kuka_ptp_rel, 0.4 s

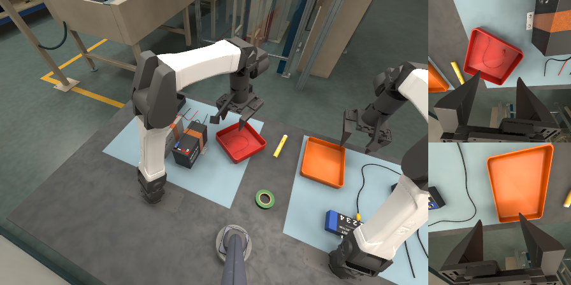R joints 1 24 76 79 91 3, 399 -293 116, 1 -2 -100, 4 100 -2, 75. L joints 30 18 80 75 89 6, 348 120 133, 10 -9 -99, 41 91 -4, 75. Camera -92 25 634, 55 20 -81, 34 -94 0

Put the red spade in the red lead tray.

END
